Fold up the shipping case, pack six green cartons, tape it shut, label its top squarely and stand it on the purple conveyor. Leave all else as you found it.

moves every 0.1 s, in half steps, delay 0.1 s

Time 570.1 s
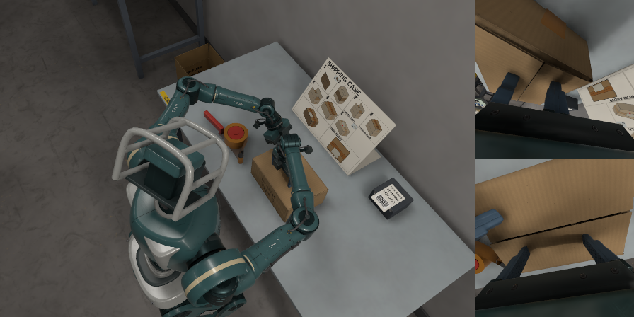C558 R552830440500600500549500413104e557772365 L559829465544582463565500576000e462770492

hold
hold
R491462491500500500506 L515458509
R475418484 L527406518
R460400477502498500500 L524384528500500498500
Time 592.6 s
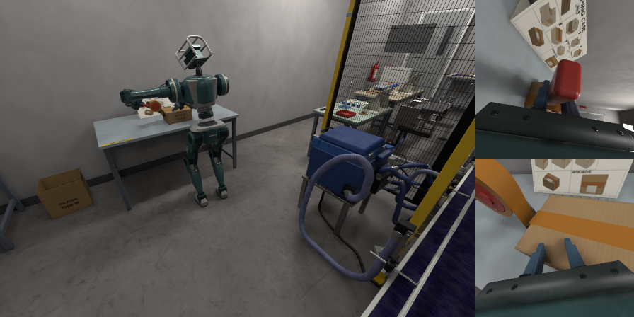C531 R337653745427560533541500591038e435612774 L274634725511535593541413528022e301587612

L509502505503502494500
L520486513495502503500
L533474523488502514500
L537468525488500516500
L533468525490500515500
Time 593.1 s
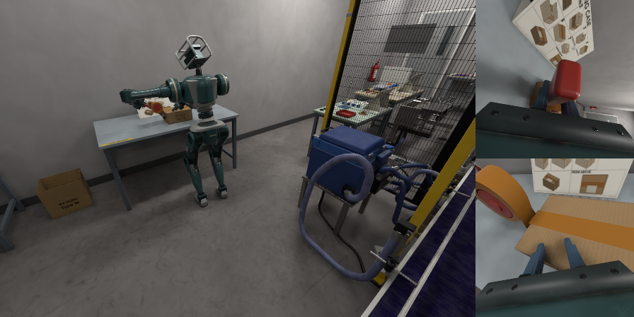C531 R337653745427560533541500591038e435612774 L278633727507543590550421534022e301587612

L533468523490500515500
L533468523488500516500
L533468523487500518500
L533468525487500520500
Re498506498 L535466527484500524500e486482528
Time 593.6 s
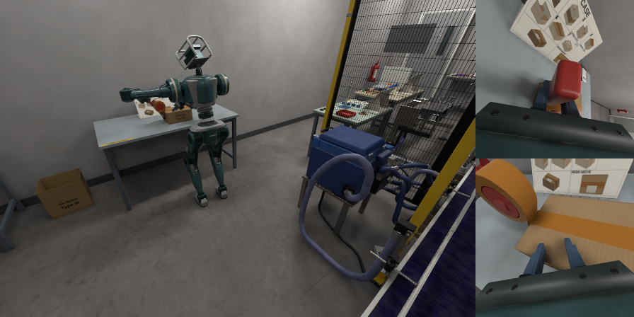C531 R337653745427560533541500591038e435612774 L286626733497556583565438544022e301585613

L537464527482500526500
L538462528482500526500
L529472522487500520500
L513486510
L502496502500500500500
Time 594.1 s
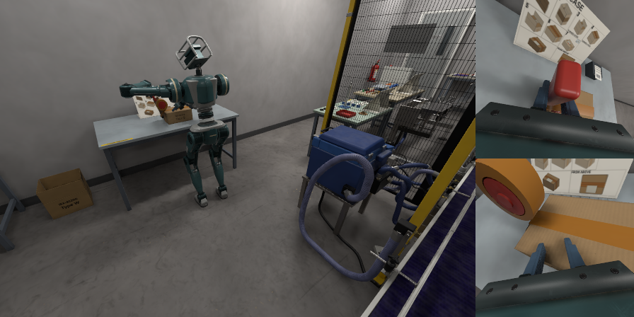C531 R337653745427560533541500591038e435613774 L295618739482565574577463552022e297580623

L498498500
hold
R518494501499498496500 L483476490
R544454500499498494500 L456438469
R566432519499494494500e555450540 L447402462502500498500
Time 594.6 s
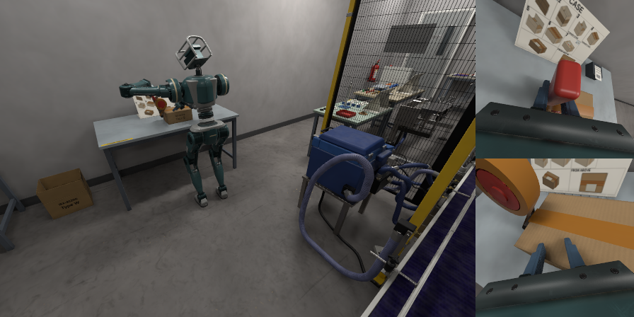C531 R341649745428562532541500591038e438610776 L290612736483566573577462552022e298580621

R586452547499490492500e592442549 L462382470505500497500
R597474568497488490500 L488408496501508508500
R598482575497486490500 L516466527489522533500
R600482577497486490540 L534512545481532548500
R600482577497486490540e641444502 L541532550479534551500
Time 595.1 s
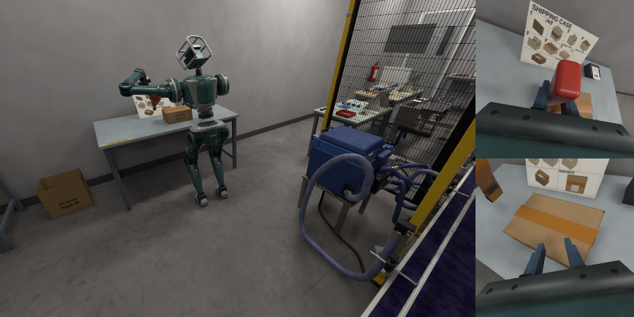C531 R364641759430568524531499595038e462599785 L288596736481567572587478544022e298576622

R600480575497486490540e633438487 L542536548477536551500
R599480573496486487540 L540536548475536551500e491470565
R599482573496486487540 L542536548473538549500e496466574
R600482575497486490540 L542536548473538549500
R600482575497486490536 L540536548471536548500
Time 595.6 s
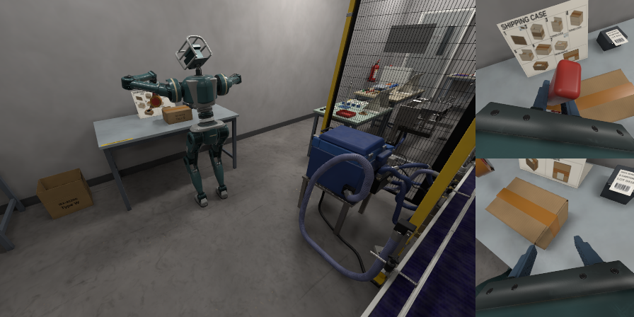C531 R391636779436575513519499598078e498585780 L299606749470571564595531510022e295569640

R599482573497486490500 L540536548469536546500
R599482573497486490500 L540534546468538544500
R601482573497484490500 L542534546468538544500e523472592
R577486555499488492500 L540536546466538544500
R537494525499494496500 L540534548464538543500
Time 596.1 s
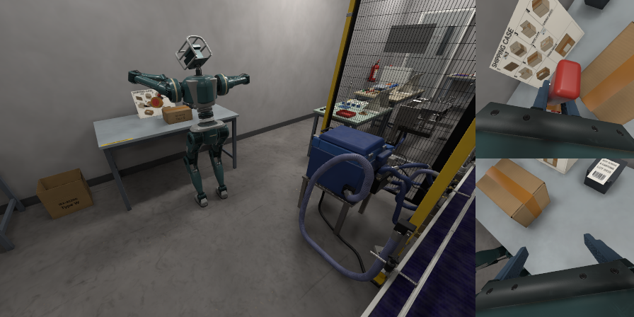C531 R420631800442581503505500600110e520584766 L311617764459573555565566461022e300561668

L540536548462538543500
L542534548462538541500
L540534546460538541500
L540534546458538538500
L540534546456538538500e569496585
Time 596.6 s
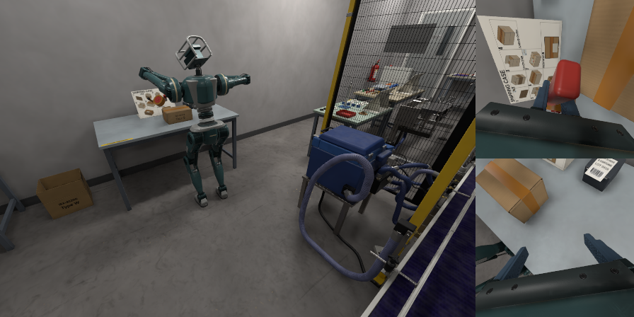C531 R421631801443582502505500600110e520584766 L321627775450574546522562425022e310559688

L542532548456540536500
L542532546456540536500
L540534546454538536500
L540532548453538534500
L542532546453538534500
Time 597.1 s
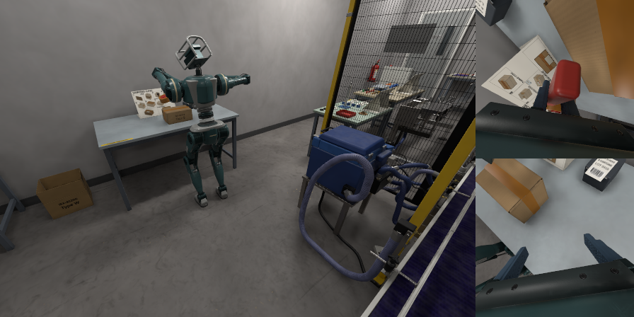C531 R421631800443582502505500600110e520584766 L332637788442573535475525406022e329562709

L533524535464530527500e559542543
L516510516
L500498502497502506500
hold
L500496500501500504500
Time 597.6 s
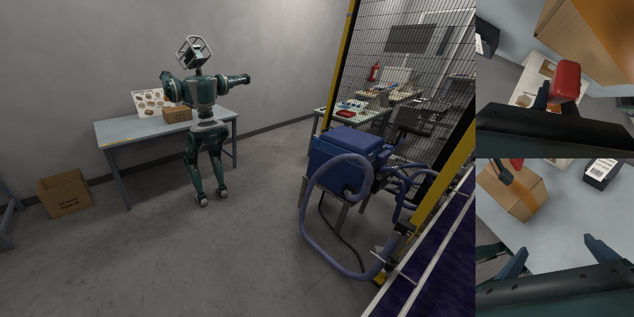C531 R421631800443582502505500600110e520584766 L337642794437572530457501410022e340569717

R502500500 B500499500
L500498500501500506500 B501495497
B502491493
B504486489
B505481486
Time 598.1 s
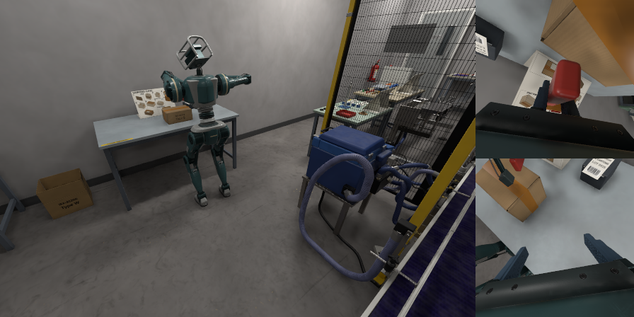C531 R424631802443582503506500600110e522584766 L341642797437571532456500410022e343570720

B505477483
B506474480
B506470477
B507467475
B507465474
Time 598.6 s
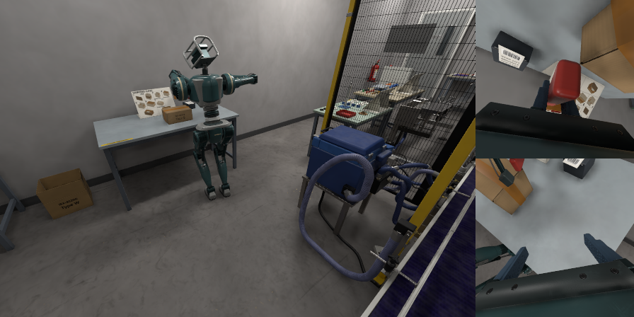C531 R448631813443582508514500599110e543584769 L363642815440571537448500414022e360570739

B508464473
L500496498 B508463472
B508463472
B508463472
B508464473
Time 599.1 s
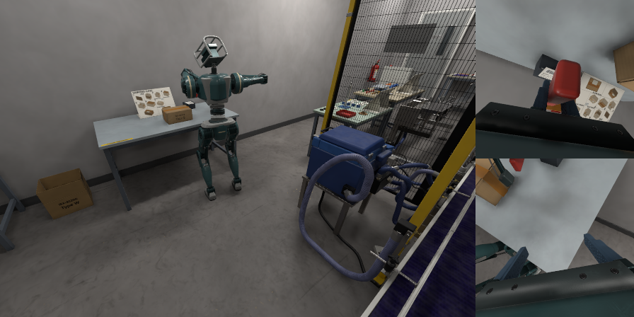C531 R475631823444582513524500597110e563584770 L391642833443571542441500420022e378570755

B507466474
B507469476
B506471478
B506474481
B505478483
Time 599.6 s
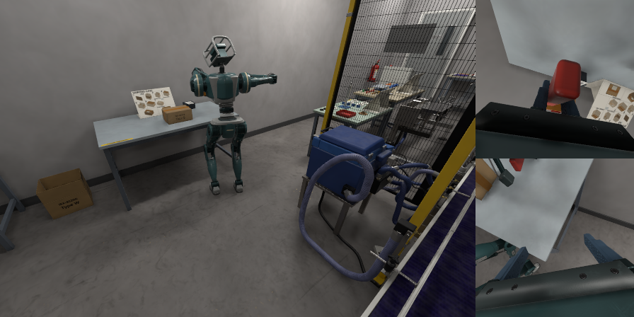C531 R504631831446582519533500594110e589584769 L422642849448571548433500426022e403570774

B504483486
B503487490
B502492494
hold
hold
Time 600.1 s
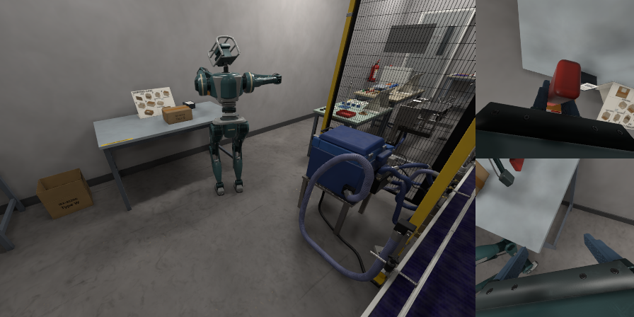C531 R514631833446582520536501593110e596584768 L433642854449571549430500428022e411570779

hold
hold
hold
hold
hold
L500542500e499538506
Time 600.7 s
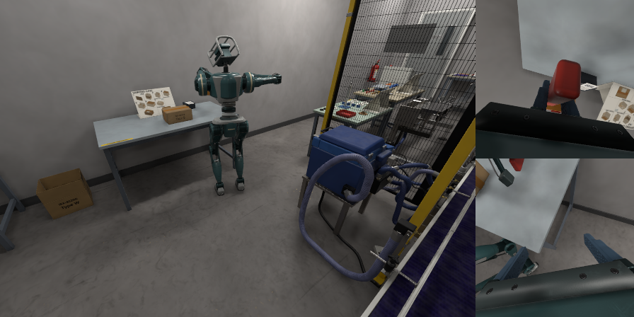C531 R513631833446582520536500593110e596584768 L432642853449571549430500428022e411570779

L500588502e503576510
L498610502e503590507
L498602502e508588501
L500596500e513584496
L500588500e515582492
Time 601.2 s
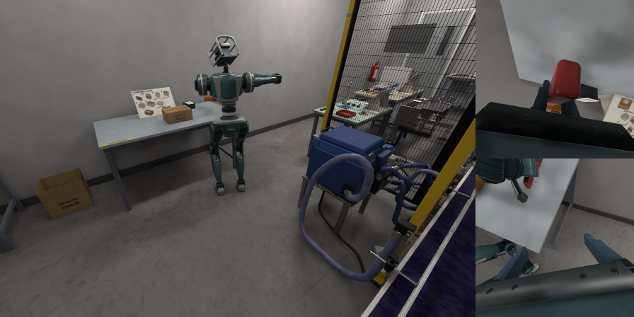C531 R513631833446582520536500593110e596584768 L432663854449571549430500428022e412587781

L500566500e517560492
L500548500e517540492
L500534500502500502500e517526494
L502528498
hold
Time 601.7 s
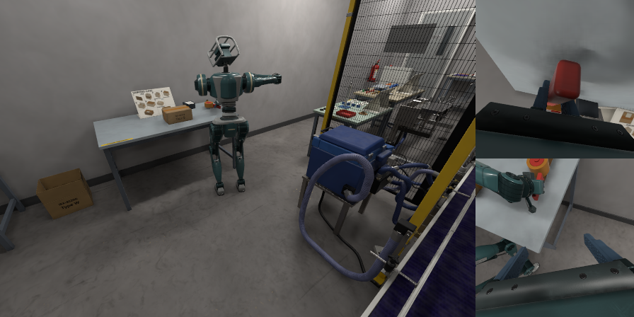C531 R513631833446582520536500593110e596584768 L432680854450571549430500428022e416603779

L500502500
hold
hold
R493490523489524508500 L500498500500500500536
R485480548479548517500 L502490498
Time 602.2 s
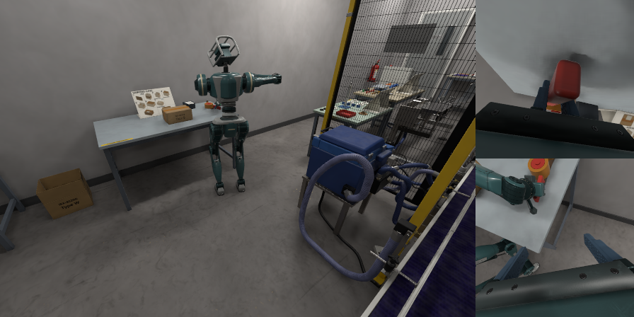C531 R514631833446582520536500593110e596584768 L432683854450571549431500428022e417604779

R481476560475558521500 L514458484
R481476560475558521500 L526420471
R482476558475556521500 L521398465498496498500
R484476558477556523460 L504404456495490491500
R483476560476556525460 L475434436489482476500
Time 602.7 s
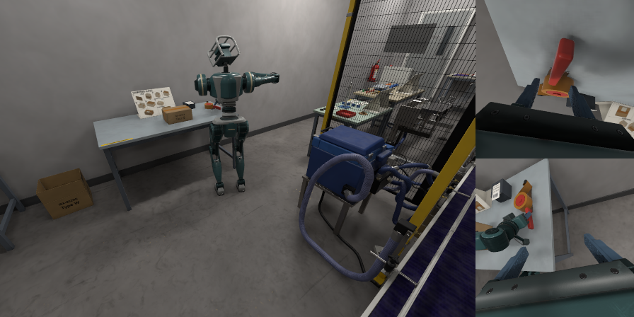C531 R509625847444578530573529562110e591583776 L435667849450572549431501428058e412592781

R481476560474556527460 L450462412483474465512
R482476558474554527460e474486529 L439474402481468461500
R484478558476554527460 L439476400482468459500
R484476558476554529460 L442474399480468459500
R482476558475552531461 L441474401479466461500
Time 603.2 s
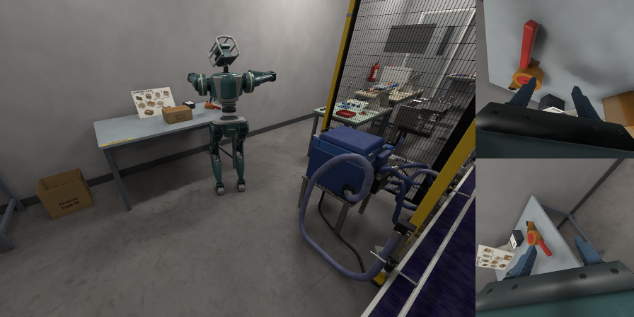C531 R505619864445572541581557509069e585580784 L423655827465589528451508413070e383581773

R484476558475552533500 L441472401477466462500
R484476558475552535500 L442472399475466464500
R482476556475550535500 L442472399472466468500
R484476558477550537500 L442470399470466469500
R484476558477550537500 L442468399468466471500
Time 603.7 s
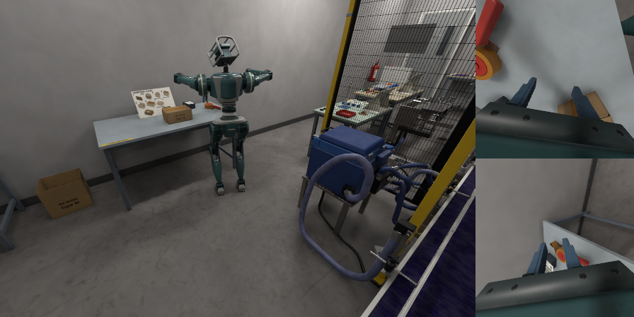C531 R499612881446565553548576455030e574578793 L406646798495600498484498401070e352580746

R486478555477546533500 L442466399465464473500
R491486533487528520500 L442466399463464475500e461500406
R496496512497510508500 L443466401463466475500e467500402
L444464399465466475500
R500500498500500500500 L446466408467468477500
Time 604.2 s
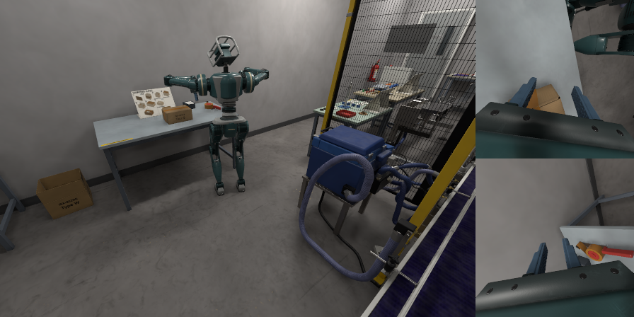C531 R497608891448562559517575437030e569577797 L390636772524593471512467406070e341581719

L468478443478480485500
L489492480
hold
hold
R500500500 L500500498
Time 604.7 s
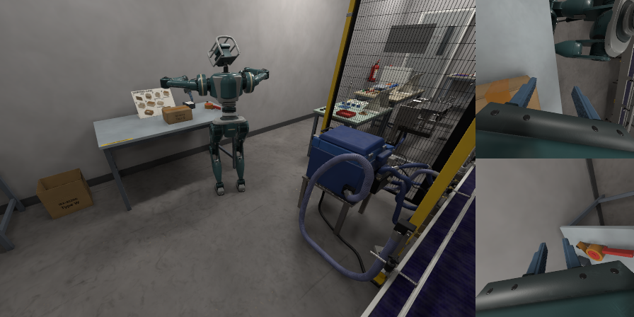C531 R497608890448562559518575437030e569577797 L384633762535586463519455413070e340582711

B499502501
B498506504
B498510507
B497514509
B495518511
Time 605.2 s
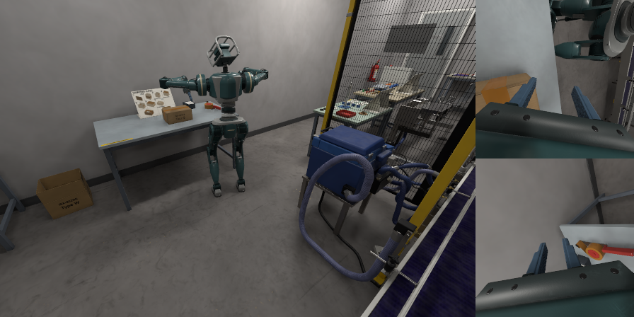C531 R492608889447562558518575437030e564577796 L380633759536586463521454413070e336582707

B494521513
B493524516
B493527518
B492530519
B491532521
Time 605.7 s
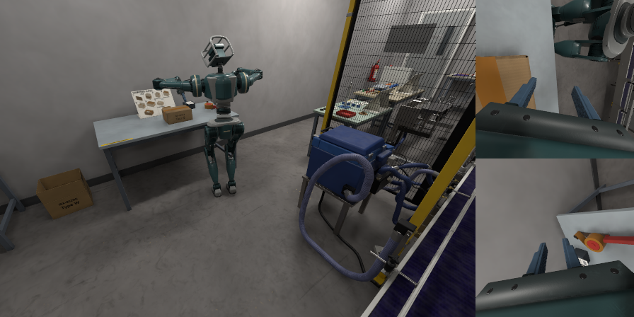C531 R472609884444562555522575438030e550577795 L368633748537586465525454415070e327582695

B490534522
B490536523
B490537524
B489537525
B489538525
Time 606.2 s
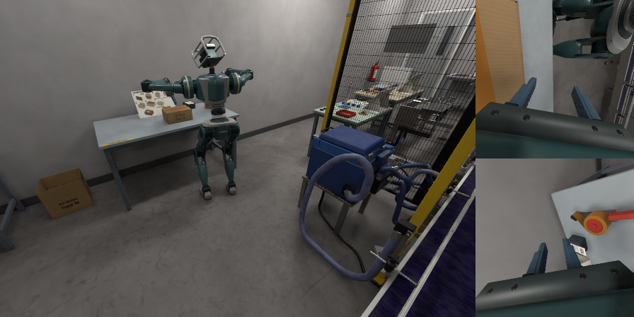C531 R440609873440562551527575440030e525577791 L347633729540586469532454417070e312582672

B489538525
B490538524
B490536523
B490535523
B490533522
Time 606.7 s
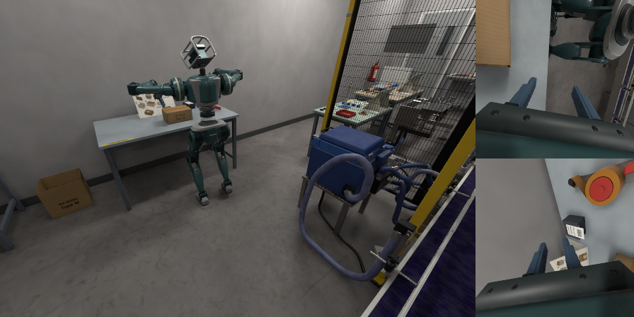C531 R406608858435562545532575443030e499577784 L327633706543586472540454420070e297582646

B491531520
B492528518
B493525517
B494522515
B495519512
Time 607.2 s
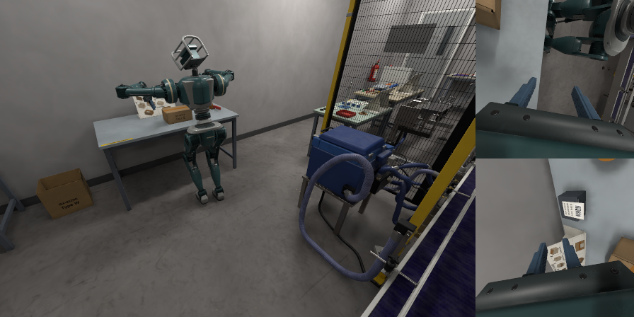C531 R380608844432562540537575445030e478577777 L313633686545586476546455424070e287582624

B496516510
B497512508
B498508505
hold
hold
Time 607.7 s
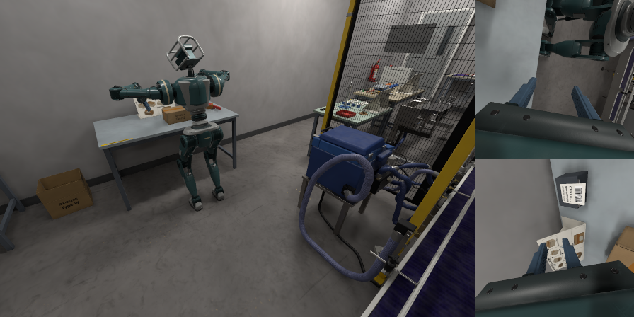C531 R368608836431562537539575447030e469577773 L307633676546586477548455425070e283582614

hold
hold
hold
R500502500 L500502500
R500510500e500508500 L500508500e500508500
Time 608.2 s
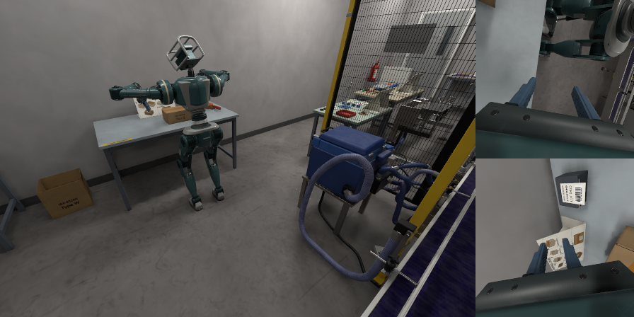C531 R369608836431562537538575447030e469577773 L307633676546586477548454425070e283582614

R500520500e500522500 L500520500e500522500
R500534500e500534500 L500534500e500534500
R500544500e500540500 L500544500e500540500
R500552500e500546500 L500552500e500544500
R500550500e500548500 L500550500e500546500
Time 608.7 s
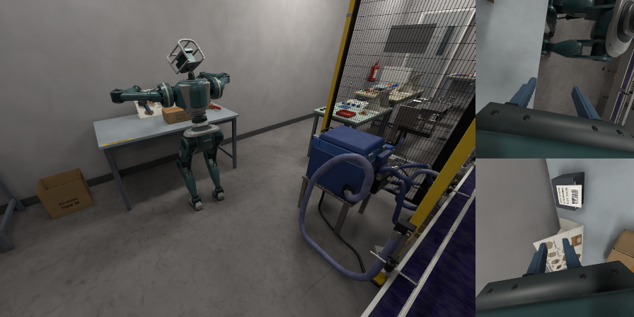C531 R369616836431562537538575447030e469584773 L307640676546586477548454425070e283588614

R500548500e500548500 L500548500e500546500
R500546500e500546500 L500546500e500546500
R500544500e500544500 L500544500e500546500
R500542500e500542500 L500542500e500544500
R500542500e500542500 L500544500e500544500
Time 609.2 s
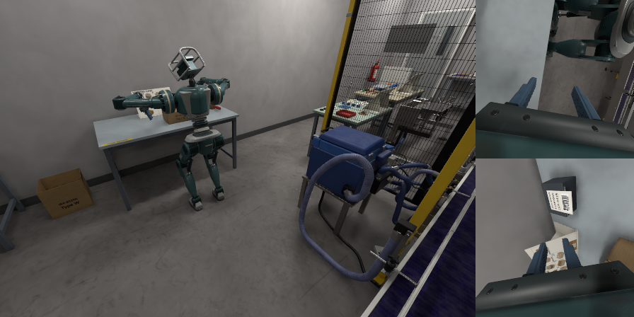C531 R369629836431562537538575447030e469596773 L307653676546586477548454425070e283601614

R500544500e500544500 L500544500e500544500
R500544500e500544500 L500542500e500544500
R500542500e500544500 L500542500e500544500
R500542500e500544500 L500542500e500544500
R500538500e500542500 L500538500e500542500
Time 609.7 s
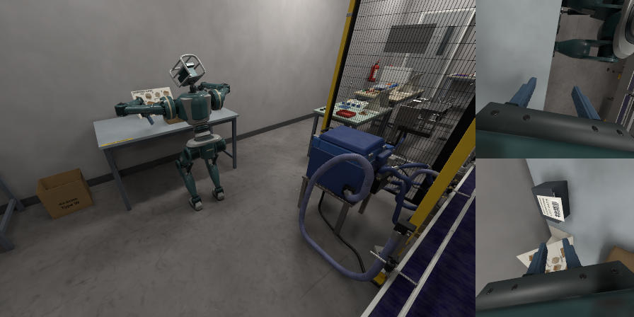C531 R369642836431562537538575447030e469611773 L307666676546586477548454425070e283616614

R500530500e500536500 L500528500e500538500
R500516500e500522500 L500516500e500524500
R500504500
hold
hold
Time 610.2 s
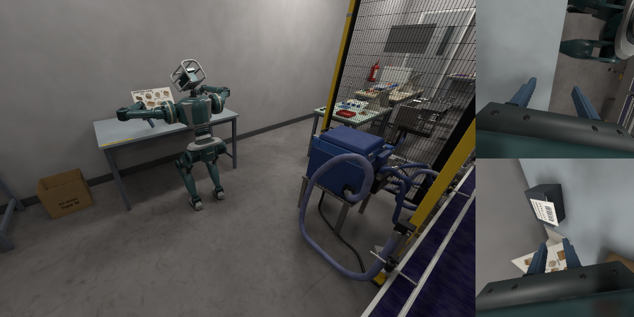C531 R369647836431562537538575447030e469616773 L307671676546586477548454425070e283621614

hold
hold
hold
Re500522502
Re497540504
Re498540502 Le500500500
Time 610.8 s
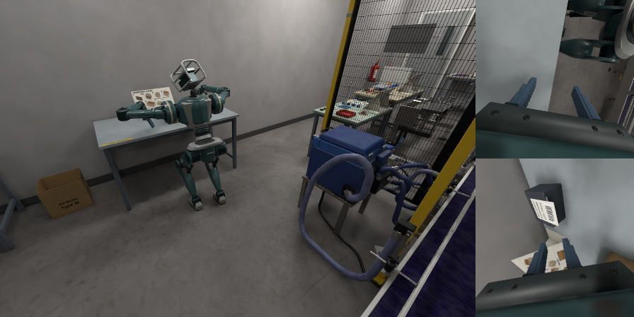C531 R368647836431562537539575447030e469620774 L307671676546586477548454425070e283621614

Re495534503
Re494536501 Le500500500
R500502500e492536501
Re492538499
Re488540498
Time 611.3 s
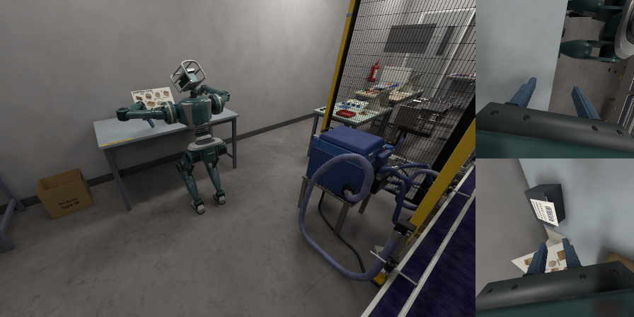C531 R369647836431562537538575447030e467630774 L307671676546586477548454425070e283620614

Re486538498
Re486532498
hold
hold
hold
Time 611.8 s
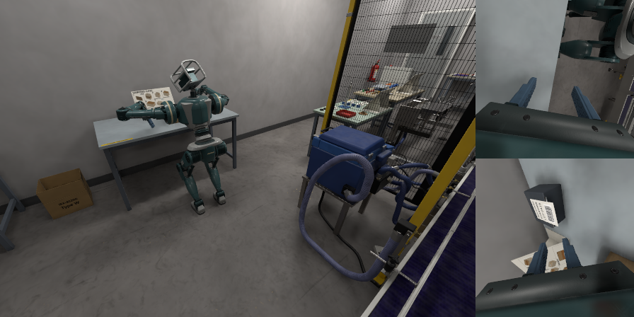C531 R369647836431562537538575447030e465636773 L307671676546586477548454425070e283620614

R495524507507500505500
R490550517516500512500
R489562521520500515500
R487556522520500513500
R484552526516500512500
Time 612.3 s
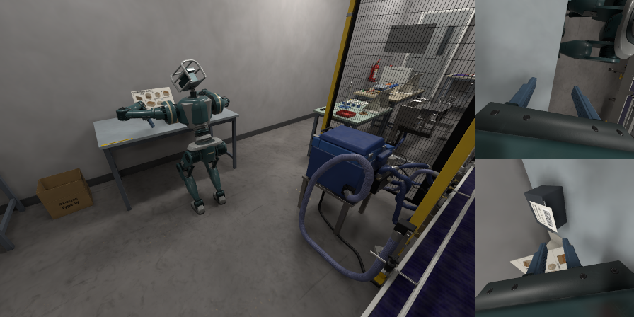C531 R367656839427553543533583454030e466642772 L307671676546586477548454425070e283620614

R479548533514502512500
R472532538511502508500
R468516542506500503500
R470506538
R478504529
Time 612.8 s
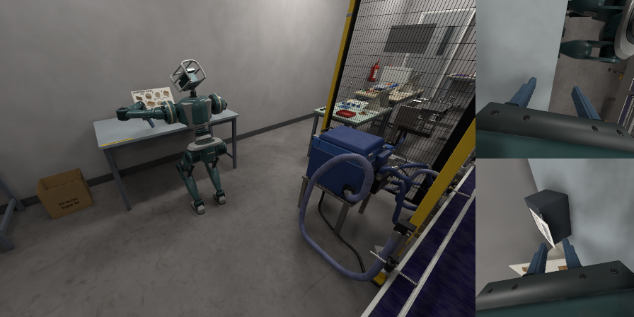C531 R360666850423541548526590464030e455648771 L307671676546586477548454425070e283620614

R490502517
hold
hold
R500500500500500500470
hold
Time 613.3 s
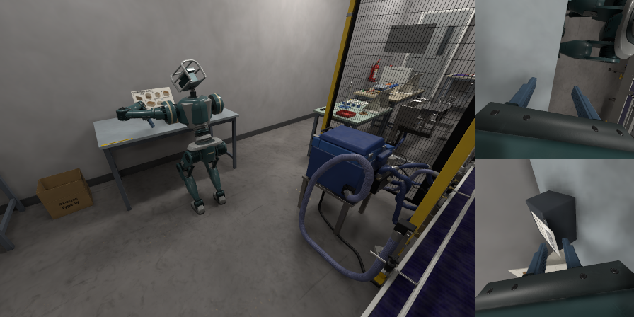C531 R358666853423541549526590464030e451648771 L307671676546586477548454425070e283620614

hold
hold
hold
hold
hold
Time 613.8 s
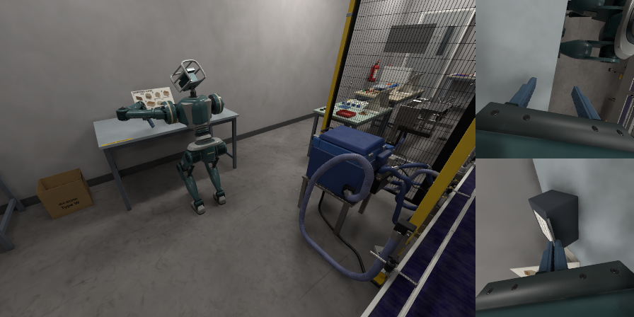C531 R357664853422539549525591466001e451648771 L307671676546586477548455425070e283620614

hold
hold
R510504487491500495500 L509472548512498502466
R518484474487500492500 L517444595524496503500
R530456458485500490500 L522432614528496502500
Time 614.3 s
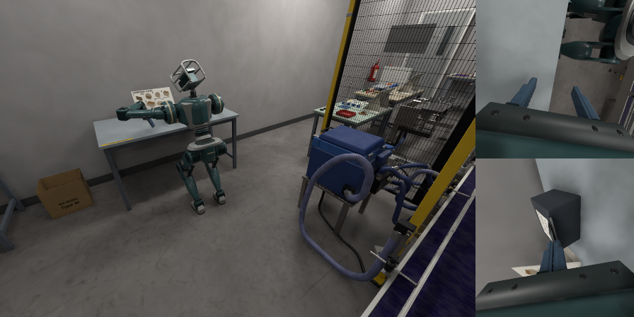C531 R358664851423541548526590464000e455647772 L308668683545587483549459423059e282619619

R538434449486500488500 L520432612528496502500
R535430436484494488500 L520432612528496502500
R527436425486484488500 L520432612530496504500
R504454412489466490500 L522434614530494502500
R484472401495450493500 L520434612530494502500e509468566
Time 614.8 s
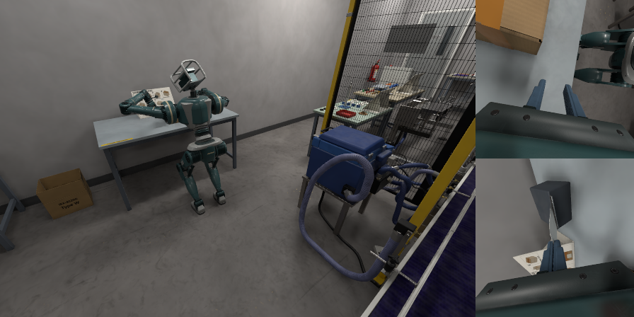C531 R366649837425554539536582455000e465639773 L314651710544590505552479417036e281613634

R474482397499442496500 L518432612530496504500
R474480395498440498500 L520436604528496504500
R475480393498438500500 L511462566518496501500
R477480394498440502500 L503488523
R477480394499440504500
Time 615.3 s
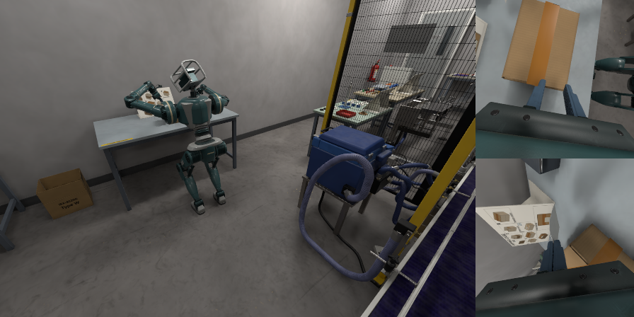C531 R361643810418558498557579477000e464638773 L319635737542587527556499417036e285606650

R477478394499440508500
R478478396496442512500
R480480396496444516500
R482478398495444518500
R484478399494444517500
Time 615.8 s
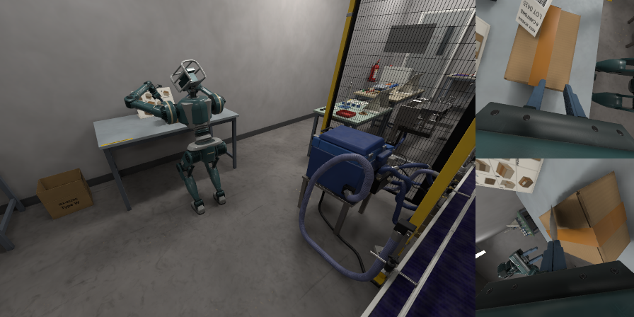C531 R354637779429550450552585510000e451641773 L319635737542586528556500417036e285607650

R484478403494446515500
R486482413496452516500
R491488446497470510500
hold
hold
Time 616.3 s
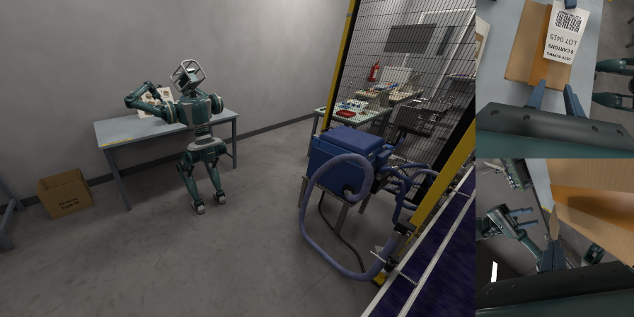C531 R350632759448540424535591523000e441643772 L319635737542586528556500417036e284607650

R502500500500500500500
R500502500 L502502502
R498518498 L518510513
R499534496502500498500 L537520523
R502542498505500495500 L544526529
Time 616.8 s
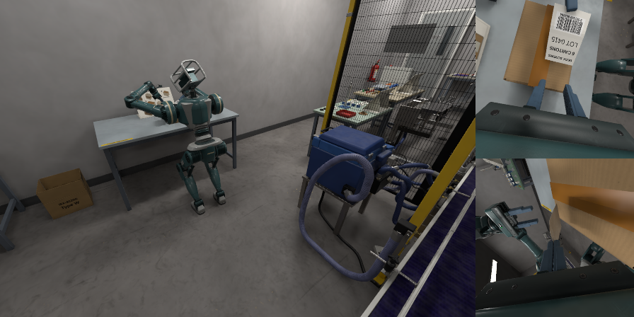C531 R350634758449540424535591523000e441644772 L321636738542586528556500417036e285607651

R504542501505500491500 L544526529500500502500
R506542501508500487500 L544524529
R509542505512500486500 L542526528e512496532
R511538508512500484500 L533532521
R511534508510500483500 L524536516
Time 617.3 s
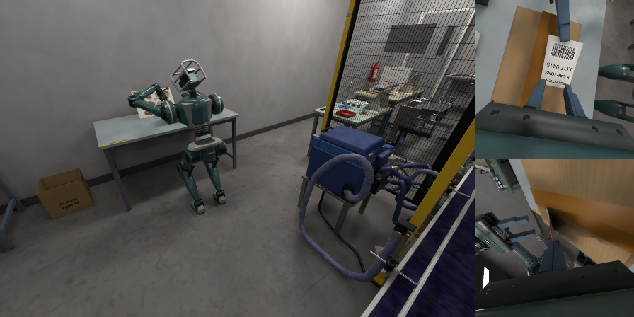C531 R352645758453549427543585529000e442645771 L333643746541587528556500417036e287607660

R507520505508500489500 L516540512
L513540510
L509534505
R502500502 L504528503
L500516500
